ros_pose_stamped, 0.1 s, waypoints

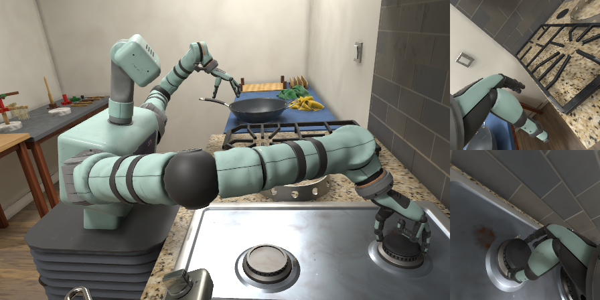R 734 -287 149, 1 -1 -100, 89 -45 2, 39, tips 12 6 104, 14 78 106, 6 38 53. L 339 447 281, 0 0 -100, -100 0 0, 81, tips 13 10 103, 18 -89 104, 3 -90 105. Base. Camera 485 -773 547, -13 92 -38, 99 11 -7
right_pose: {position: {x: 0.7344, y: -0.2872, z: 0.1489}, orientation: {x: 0.852, y: 0.524, z: 0.004, w: 0.007}}
right_gripper: {position: 0.0389}
right_thumb: {thumb_x: 0.0118, thumb_y: 0.0064, thumb_z: 0.1042}
right_index: {index_x: 0.0137, index_y: 0.0778, index_z: 0.1058}
right_middle: {middle_x: 0.0056, middle_y: 0.0379, middle_z: 0.0528}
left_pose: {position: {x: 0.3385, y: 0.4470, z: 0.2812}, orientation: {x: 0.707, y: -0.708, z: 0.000, w: 0.001}}
left_gripper: {position: 0.0806}
left_thumb: {thumb_x: 0.0127, thumb_y: 0.0103, thumb_z: 0.1033}
left_index: {index_x: 0.0178, index_y: -0.0890, index_z: 0.1043}
left_middle: {middle_x: 0.0034, middle_y: -0.0895, middle_z: 0.1052}
base: {forward: 0.0000, left: 0.0000, turn_left: 0.000}

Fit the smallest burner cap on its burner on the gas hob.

right_pose: {position: {x: 0.7348, y: -0.2875, z: 0.1495}, orientation: {x: 0.852, y: 0.524, z: 0.004, w: 0.007}}
right_gripper: {position: 0.0430}
right_thumb: {thumb_x: 0.0117, thumb_y: 0.0034, thumb_z: 0.1041}
right_index: {index_x: 0.0136, index_y: 0.0808, index_z: 0.1058}
right_middle: {middle_x: 0.0056, middle_y: 0.0379, middle_z: 0.0527}
left_pose: {position: {x: 0.3388, y: 0.4471, z: 0.2811}, orientation: {x: 0.707, y: -0.707, z: 0.000, w: 0.001}}
base: {forward: 0.0001, left: -0.0008, turn_left: 0.000}
